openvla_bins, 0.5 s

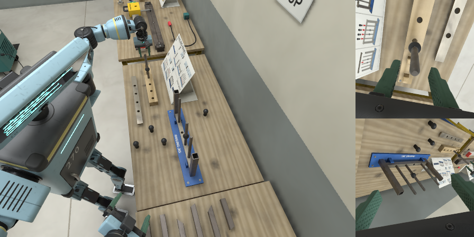R -148 296 655, 13 -25 96, -76 -64 -7, 110. L -216 -424 1315, 0 58 82, -98 18 -13, 46. Base. Camera 1088, 0 -57 -82

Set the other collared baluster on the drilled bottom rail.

128 128 128 128 128 128 255 128 142 148 128 128 128 106 128 128 128
